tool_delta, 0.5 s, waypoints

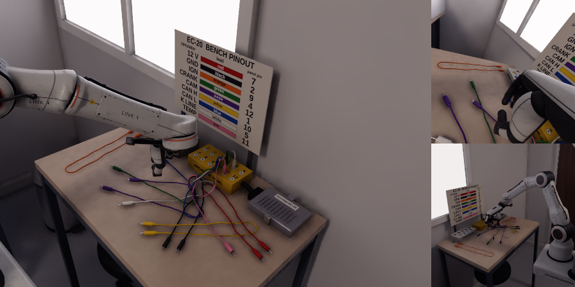R -147 707 881, -17 98 9, -17 -12 98, 4, tips 24 48 155, 25 86 157, 9 62 105, -14 57 94, -30 55 84. Base. Camera 778, 4 57 82, 100 -6 0

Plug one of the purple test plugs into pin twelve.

R542512529509517524499t500500500i500500500m500500501r500500500l500500500 B500500500
